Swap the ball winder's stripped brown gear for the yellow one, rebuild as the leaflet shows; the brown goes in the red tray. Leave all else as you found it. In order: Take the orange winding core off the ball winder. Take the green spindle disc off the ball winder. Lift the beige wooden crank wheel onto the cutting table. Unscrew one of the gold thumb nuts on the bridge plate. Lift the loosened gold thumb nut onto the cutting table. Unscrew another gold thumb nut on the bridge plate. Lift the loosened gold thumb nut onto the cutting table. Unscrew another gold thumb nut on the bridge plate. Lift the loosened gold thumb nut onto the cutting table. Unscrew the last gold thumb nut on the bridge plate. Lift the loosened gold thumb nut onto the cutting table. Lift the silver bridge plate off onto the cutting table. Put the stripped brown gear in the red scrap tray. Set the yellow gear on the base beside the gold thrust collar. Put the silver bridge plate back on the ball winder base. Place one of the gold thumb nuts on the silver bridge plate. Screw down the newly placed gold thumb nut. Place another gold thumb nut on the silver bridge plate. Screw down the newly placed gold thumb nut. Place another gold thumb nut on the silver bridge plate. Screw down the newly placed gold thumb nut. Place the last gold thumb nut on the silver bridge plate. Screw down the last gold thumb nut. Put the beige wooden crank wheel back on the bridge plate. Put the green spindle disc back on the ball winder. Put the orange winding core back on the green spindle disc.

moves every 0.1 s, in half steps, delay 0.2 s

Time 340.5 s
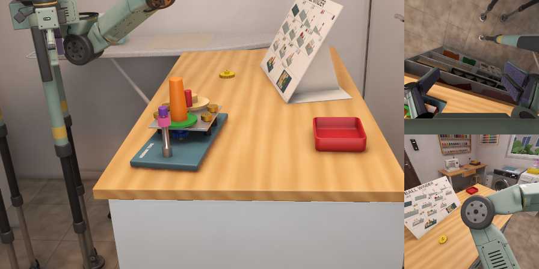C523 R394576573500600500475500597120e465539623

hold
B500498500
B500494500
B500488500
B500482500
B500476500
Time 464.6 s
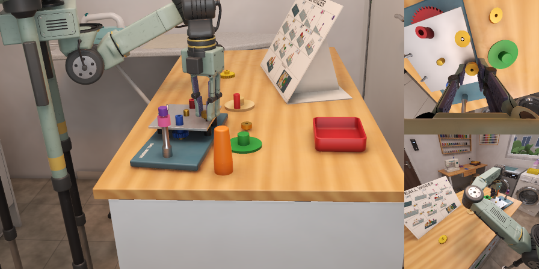C523 R498597511500600500586500449026e491548601

R506464500500580500500
R516456503500594500500
R540460508500600500500
R566476512500598500500
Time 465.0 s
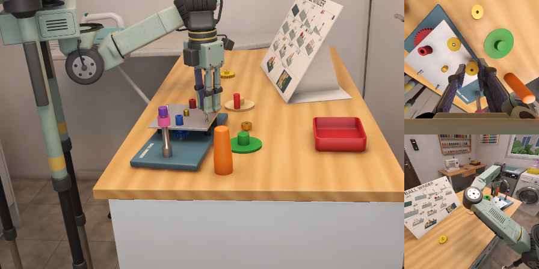C523 R499591511500600500555500417026e492551600

R579504515500600500500
R578532514500600497500e506518505
R575548514500600497500e506522508
R574556516500602497500e506520505
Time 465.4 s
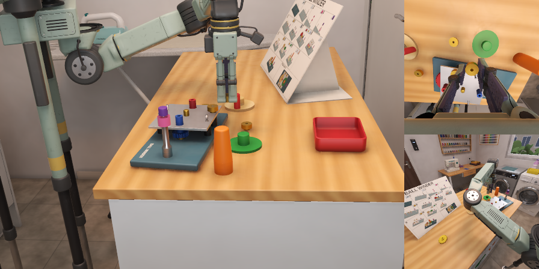C523 R512589514499600500486500401026e494555598

R570560513498600499500e506520505
R568558513498598499500
R556554511500598497500
R543550508500596497500
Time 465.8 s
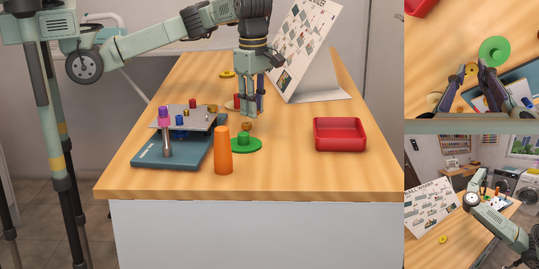C523 R528601517499600500422499437026e495559599

R526538504500586500500
R509526502500564500500
R500516500500536497500
R500510500500512500500
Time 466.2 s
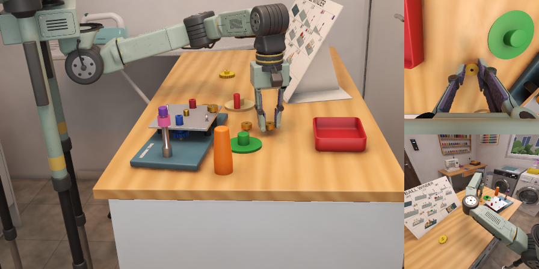C523 R536610518499600500400499497026e497566598

hold
R500502500500500500512
hold
hold
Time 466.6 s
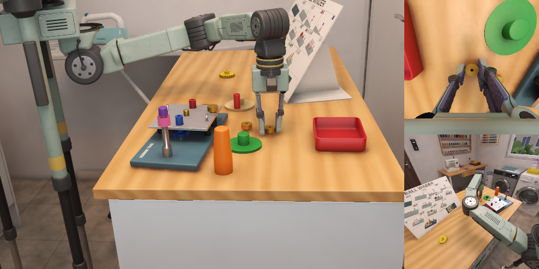C523 R536612518500600500400500508026e497568598

hold
hold
hold
R500482500
R497462500500506500500
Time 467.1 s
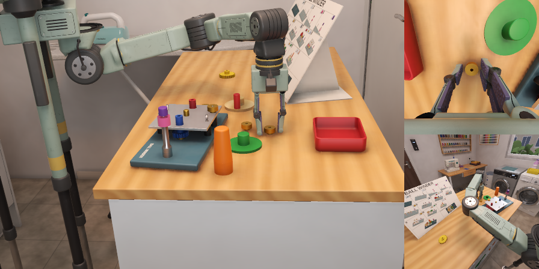C523 R536612518500600500400500508038e497568599

R487450502500536500500
R475450505500570500500e489460509
R464454508500592500500e489464519
R457460510500602500500
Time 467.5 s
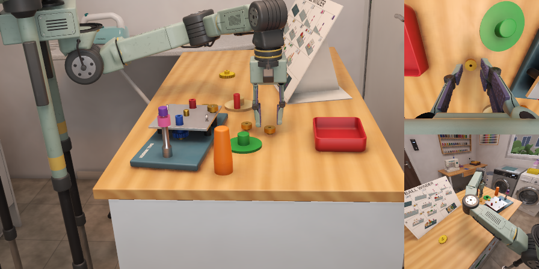C523 R535606519500600500402500519038e496565598

R452462509502608501500
R451462511502608501500e489474522
R451462511502606501500e487470521
R451464511500608500500
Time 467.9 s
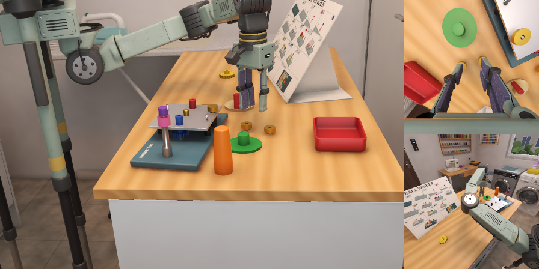C523 R526596521500600500440500580038e495559602

R450472509502608501500e497496513
R446480511502608501500e492486519
R443492511502606501500e495494522
R443506511500606503500e500510521
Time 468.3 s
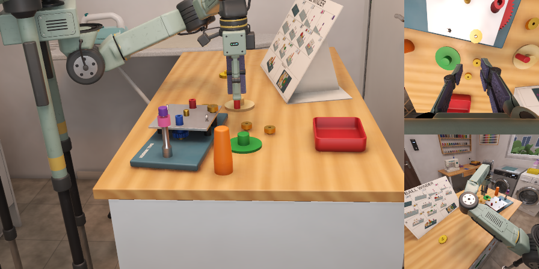C523 R515589523501600500516500599038e493555606

R452528509500598503500e499508523
R467542508502580501500e501516520
R483542504500548500500e505522510
R494534500
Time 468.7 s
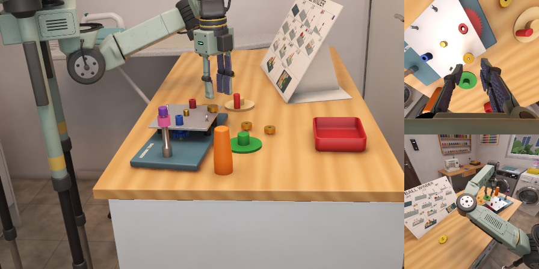C523 R504590525500600500580500561038e492555611

R500522500
R500512500
R500506500
hold
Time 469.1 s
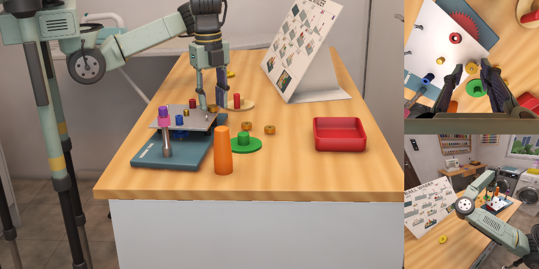C523 R501597526500600500591500542038e493559613

hold
hold
R501502498
R501504498500500500481
hold
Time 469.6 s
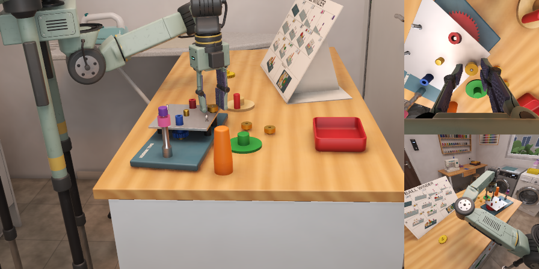C523 R501598526500600500590500543038e493559613

hold
hold
hold
hold
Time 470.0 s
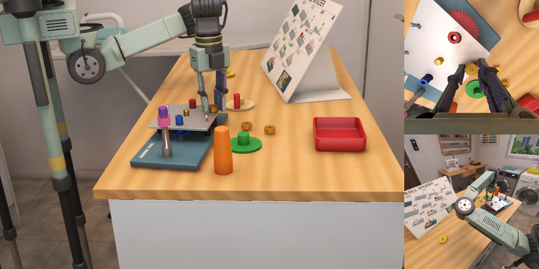C523 R501599526500600500590500543027e493560613

R500500500500500500492
hold
R500500500500492500500
R500500500500452500500
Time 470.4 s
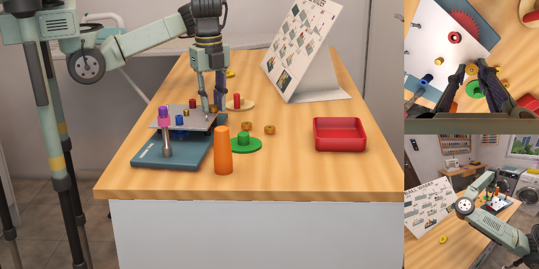C523 R501599526500600500590500543026e493560613

R500500500500406500500
R500500500500384500500
R500500500500380500500
R500500500500382500500
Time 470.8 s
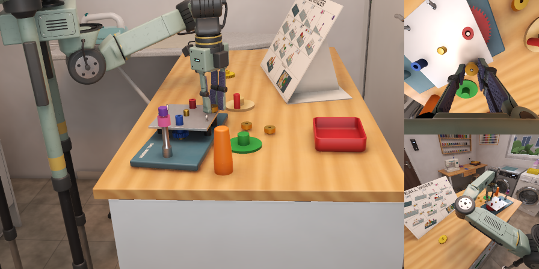C523 R501599526500600500562500579026e492557614

R500500500500380500500e492480501
R500500500500382500500
R500500500499380502500e500500500
R500500500499378502500e500500500
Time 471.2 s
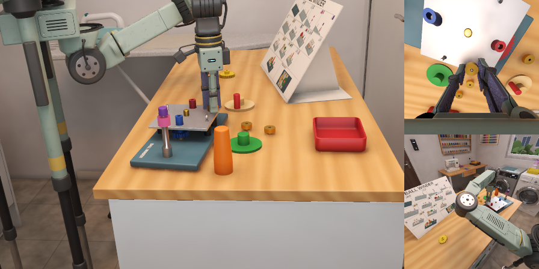C523 R502599526500600500478500598026e489550615

R501500498500380500500e503506500
R501500498500380500500e501500498
R501500498500382500500e503506500
R501500498500378500500e499498502
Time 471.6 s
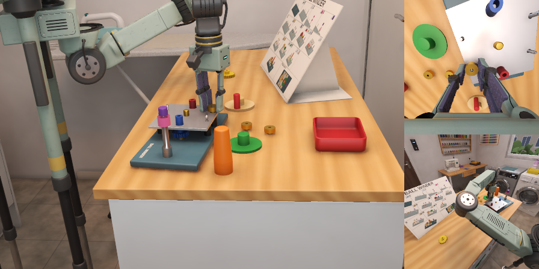C523 R502599526500600500410500544026e489549615

R501500498500378500500e501504498
R501500498498380499500e497496503
R501500498498380499500e500502503
R501500498500378500500e498496499
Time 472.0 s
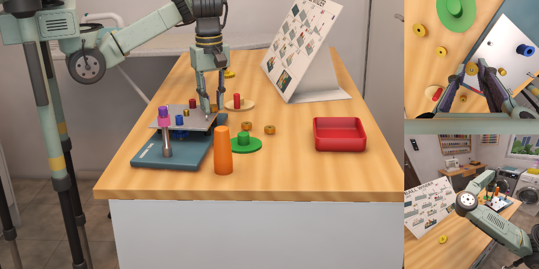C523 R501599526500600500409500458026e489550614

R501500498500380500500e500500500
R501500498498382499500e502504501
R501500498500380497500e503506500
R501500498500378500500e500500500
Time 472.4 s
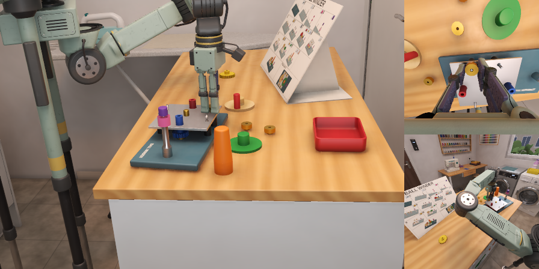C523 R501599526499600500476500403026e489549615

R501500498500378500500e500498497
R501500498500378500500e500498497
R501500498500386500510e500500500
R501500498500426500507
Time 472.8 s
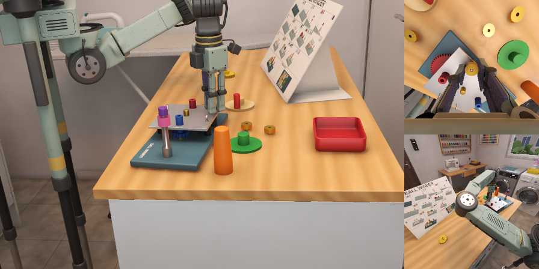C523 R501599526500600500560500420026e489550615

R501500498500472500500
hold
R500500500500508500500
R500500500500550500500e510522498
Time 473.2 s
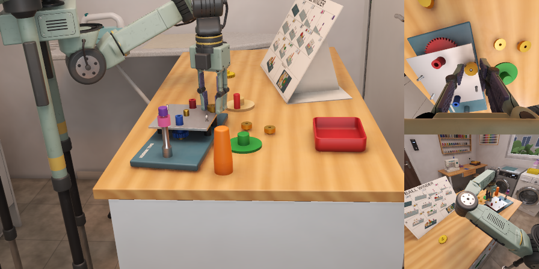C523 R502599526500600500588500453033e489549615

R500500500500596500500
R500500500500616500500
R500500500500620500500
R500500500501620498500
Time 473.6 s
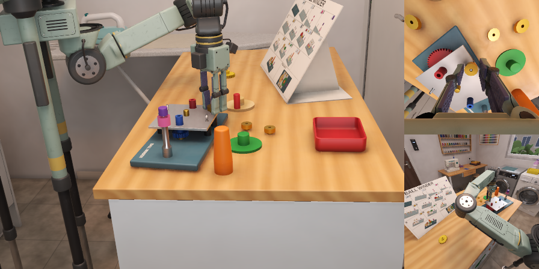C523 R502599526500600500558500418033e491553614

R500502500500622500500e504510498
R500500500500622500500
R500498500500620500500e497494503
R500500500500622500500
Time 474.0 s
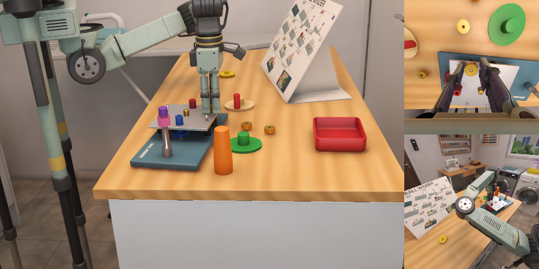C523 R502599526500600500474500404033e493558613

R502500501500622500500e497494503
R500502500500622500500
R500500500500620500500e499496502
R498500499500620500500e499496502
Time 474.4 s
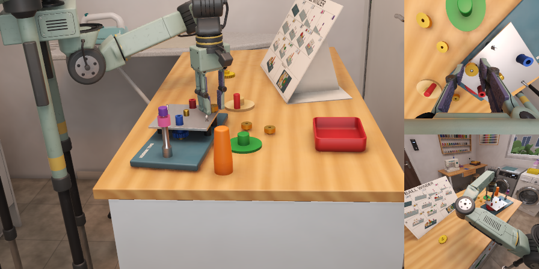C523 R502599526500600500408500461033e493558613

R500498500500620500500e500500500
R500500500500622500500e499500502
R500500500500620500500e499498502
R500500500500620500500e497494503
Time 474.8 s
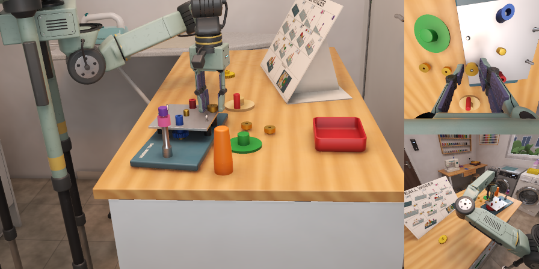C523 R502599526500600500412500547033e493558613

R500500500500620500500
R500500500500620500500e499498502
R500500500500622500500e500500500
R500500500500618500500e499494502
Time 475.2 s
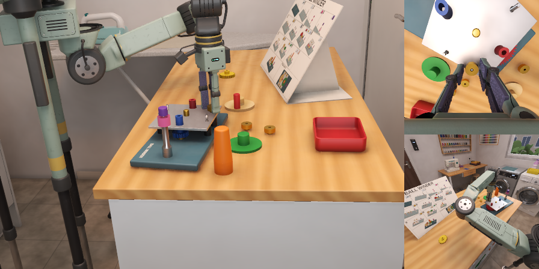C523 R502599526500600500482500598033e493559613

R500502500500620500500e501502498
R500500500500620500500
R500500500500614500486
R500500500500572500500
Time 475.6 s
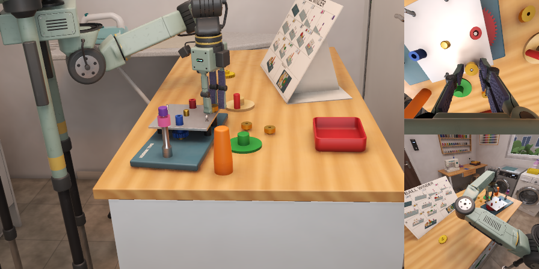C523 R502599526500600500564500576033e493558614

hold
hold
hold
hold
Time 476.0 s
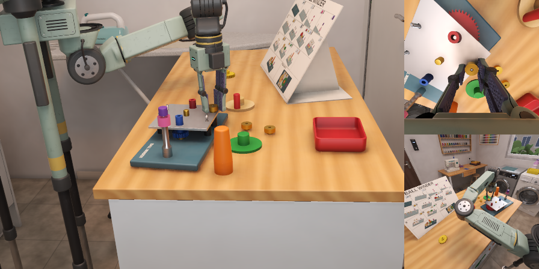C523 R502599526500600499591500542026e494563613

R500500500502492501492
R500500500502452501500
R500500500500406500500
R500500500500384500500
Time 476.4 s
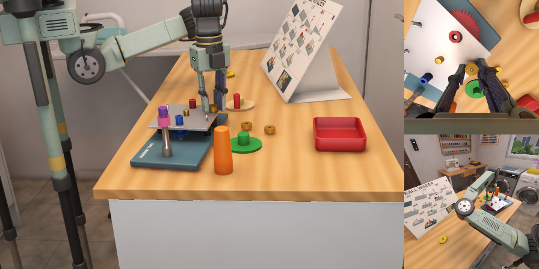C523 R502599526500600500588500548026e494562612

R500500500500382500500
R500500500500378500500e482454506
R500500500500380500500
R498500499500380500500e487470502
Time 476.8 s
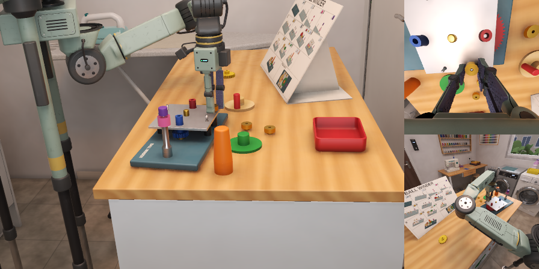C523 R502599526500600500522500598026e492556614

R498500499500378500500e496488499
R498500499500378500500e503506497
R498500499500378500500e501502496
R500500497500380500500e501504498
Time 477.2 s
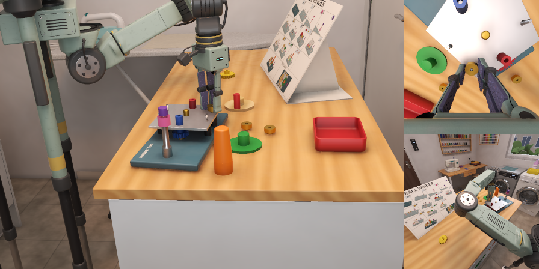C523 R502599526500600500438500578026e489549615

R500500497499380502500e498496499
R500500497499380502500e501502498
R500500497500382500500e501500498
R500500497500378500500e504508498
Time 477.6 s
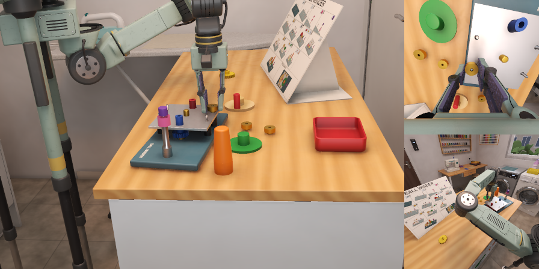C523 R501599526500600500400500501026e489549615

R503500497500380500500e500498500
R503500497498378499500e502504501
R503500497498378499500e497496503
R503500497498380499500e501504498
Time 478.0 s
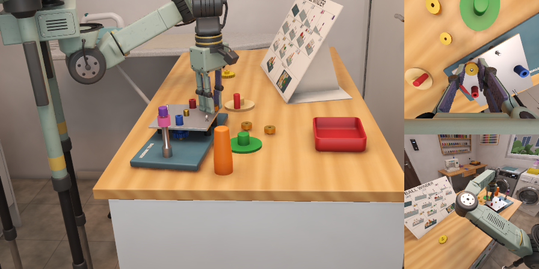C523 R501599526499600501437500422026e489549614

R503500497500380500500e498498499
R504500498500380500500e501502498
R503500500501378498500e497494500
R503500500501380498500e501502498
